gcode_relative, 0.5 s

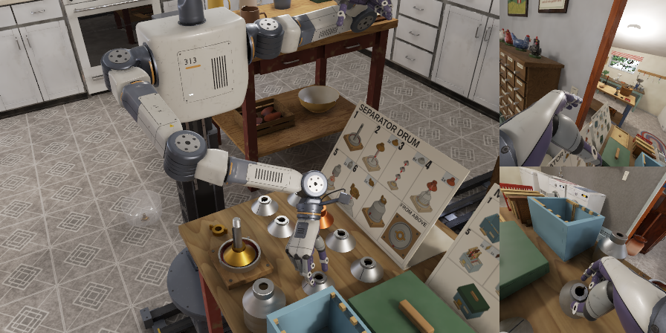R 657 45 39, 36 16 -92, 45 -89 2, 28, tips 15 17 125, 15 77 126, 6 44 74, -10 40 66, -21 39 60. L 390 330 556, 78 -35 -53, -53 -81 -24, 96, tips 15 12 123, 21 -106 124, 4 -106 125, -13 -107 122, -28 -104 102. Camera 1282 -403 913, -74 33 -58, 44 90 -5

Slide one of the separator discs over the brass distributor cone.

T1 G91 G1 X-0.1 Y0.3 Z-2.7 A0.0 B0.0 C0.0 S19.1
T1 M100 (thumb) -0.1 6.9 0.0
T1 M100 (index) -0.9 -5.0 0.0
